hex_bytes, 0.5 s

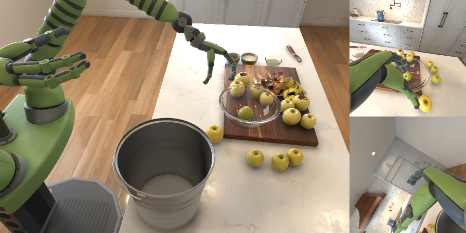R -192 242 444, 87 -10 49, 49 -5 -87, 118, tips 15 -28 141, 23 110 144, 6 110 144. L 156 625 865, 13 82 -56, -97 0 -23, 88, tips 15 11 143, 23 -93 144, 6 -92 144. Camera 857, -1 69 73, 100 2 0

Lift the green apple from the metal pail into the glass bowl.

done
